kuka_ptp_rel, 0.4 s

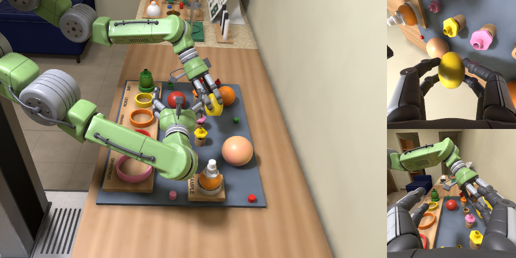R joints 17 7 47 23 136 -134 36, 530 -80 1062, 0 100 0, 100 0 0, 100, tips 19 -58 147, 18 58 147, -18 58 147, -18 -58 147. L joints -10 -6 54 51 49 -74 -54, 641 -6 990, 50 -52 -70, 0 80 -59, 39, tips 19 28 146, 18 -28 146, -18 -27 146, -18 27 146. Torso joints 820. Base. Camera 519 -843 1604, 6 76 -65, 100 -3 6

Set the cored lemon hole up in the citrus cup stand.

R: PTP_REL {A1 0.01, A2 0.25, A3 -0.20, A4 -0.16, A5 -0.01, A6 -0.01, A7 -0.07}
R: GRIP(100.8)
L: PTP_REL {A1 7.23, A2 -10.89, A3 0.27, A4 7.94, A5 25.31, A6 -0.04, A7 -6.86}
L: GRIP(24.2)
